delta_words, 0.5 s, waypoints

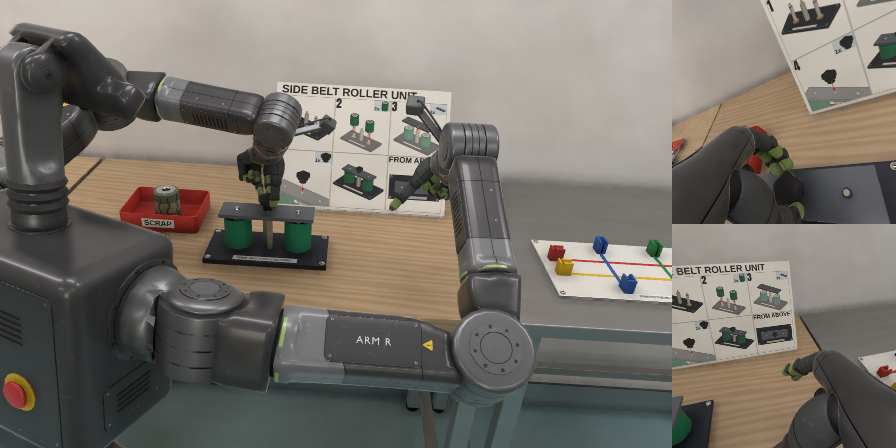R 155 441 903, -48 82 31, 55 0 84, 96, tips 15 -10 124, 23 102 126, 7 104 125, -10 41 66, -21 39 60. L -109 512 1006, 1 100 1, 42 0 -91, 36, tips 15 -21 124, 24 -72 125, 7 -72 125, -10 -41 65, -21 -39 59. Base. Camera 643, 2 49 87, 100 -5 0

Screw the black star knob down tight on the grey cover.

R right 0t500500500i500502499m500500501r500500499l500500500 L left 1 down 2 near 1 tipnear 1 ccw 21 tipleft 1 close 24t503465488i497519495m499517494r500501498l500500498 B500500500
